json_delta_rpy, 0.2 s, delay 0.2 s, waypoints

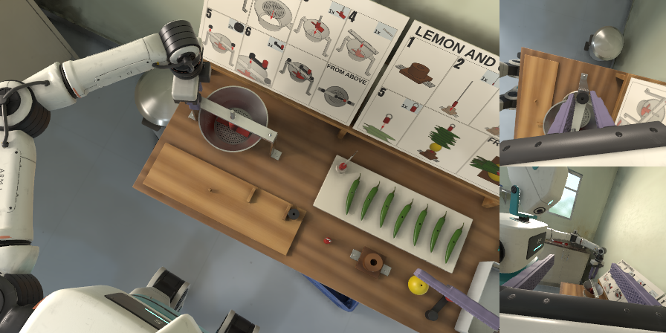R 330 -268 1265, 9 99 -7, 98 -8 16, 128. L 560 247 922, 0 0 -100, 90 44 0, 35. Base. Camera 283 -59 1915, 19 11 -97, 51 -86 0

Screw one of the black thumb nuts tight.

{"right": {"position": {"x": -0.2, "y": -0.3, "z": 0.4}}, "left": {"position": {"x": -0.5, "y": 0.1, "z": 0.0}, "rotation": {"roll": 0.0, "pitch": 0.0, "yaw": -0.4}, "grip": 0.03}, "base": {"forward": -0.1, "left": 0.0, "turn_left": 0.0}}
